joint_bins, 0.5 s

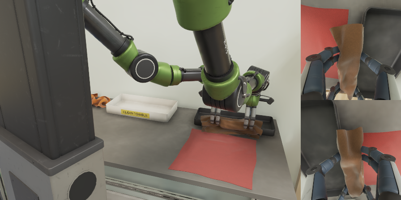R joints -2 31 59 13 -54 159, 707 -179 63, -4 -1 -100, -94 -33 4, 44, tips 0 -30 144, 12 30 146, -12 32 146. L joints -29 37 48 -31 -62 -123, 661 -47 63, -4 -2 -100, 94 33 -5, 43, tips 0 29 144, 12 -31 146, -12 -31 146. Torso joints 743. Base. Camera -332 -463 566, 72 58 -37, 63 -78 0

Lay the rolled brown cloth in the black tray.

128 128 129 128 128 128 60 128 128 128 128 128 128 128 128 128 128 128 129 128 128 128 57 128 128 128 128 128 128 128 128 128 128 139 132 128
